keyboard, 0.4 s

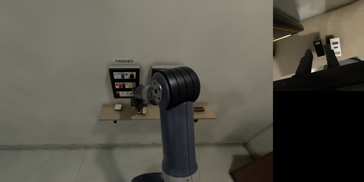R 19 600 527, 1 95 30, 100 -1 -2, 30. Base. Camera 1459, 0 64 77, 100 0 0

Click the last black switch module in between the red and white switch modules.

> d1 f16 w1
